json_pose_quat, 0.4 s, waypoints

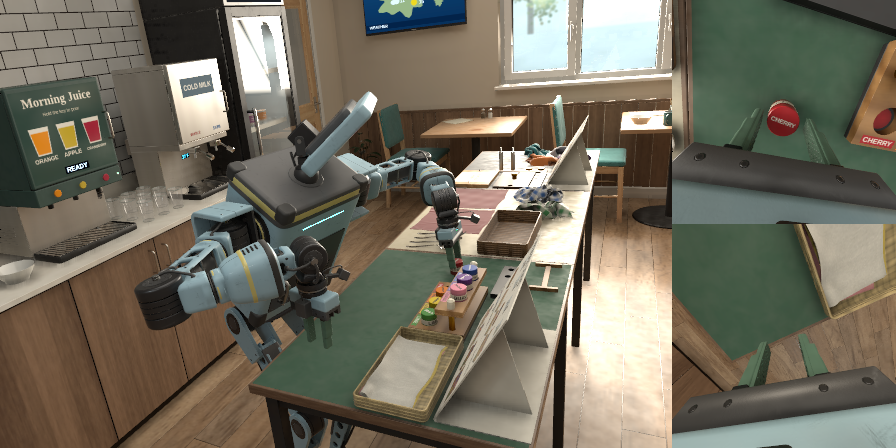R 400 -286 134, -1 -1 -100, 100 1 -1, 41. L 352 392 46, 12 3 -99, 25 -97 0, 57. Base. Camera 1185 -988 769, -66 67 -33, 74 66 -12
{"right": {"position": [0.400, -0.286, 0.134], "rotation": [0.000, -0.704, -0.710, 0.005], "gripper": 0.041}, "left": {"position": [0.352, 0.392, 0.046], "rotation": [0.007, -0.990, -0.124, -0.064], "gripper": 0.057}, "base": [0.000, 0.000, 0.000]}

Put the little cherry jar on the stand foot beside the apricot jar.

{"left": {"position": [0.351, 0.392, 0.034]}}
